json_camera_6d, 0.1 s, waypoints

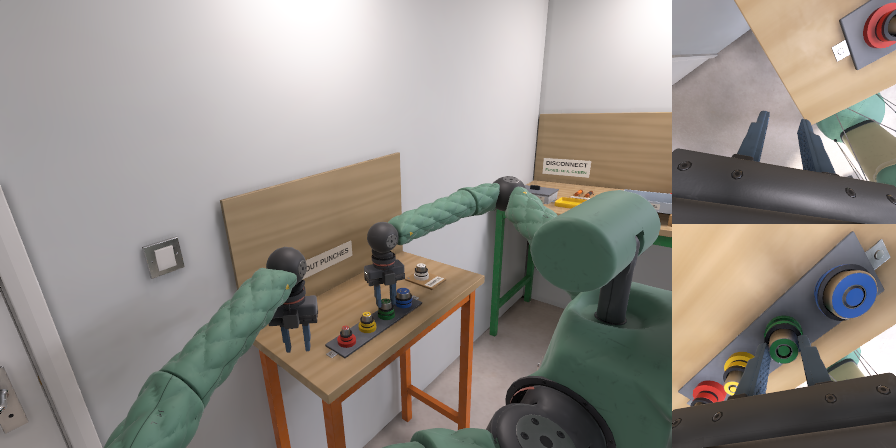R 150 233 1152, 9 94 33, 96 -16 21, 34. L -91 290 909, 9 94 33, 100 -8 -4, 35. Base. Camera 673, -9 -94 -33
{"right": {"position": [0.150, 0.233, 1.152], "rotation": [-0.252, -0.298, 0.921, 0.964, -0.162, 0.211], "gripper": 0.034}, "left": {"position": [-0.091, 0.290, 0.909], "rotation": [0.009, -0.334, 0.943, 0.996, -0.081, -0.038], "gripper": 0.035}, "base": [0.000, 0.000, 0.000]}

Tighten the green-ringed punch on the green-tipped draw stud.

{"right": {"position": [0.150, 0.233, 1.153], "rotation": [0.016, -0.336, 0.942, 0.996, -0.074, -0.043], "gripper": 0.000}, "left": {"position": [-0.091, 0.290, 0.909], "rotation": [0.021, -0.334, 0.942, 0.996, -0.075, -0.049], "gripper": 0.035}, "base": [0.000, 0.000, 0.000]}
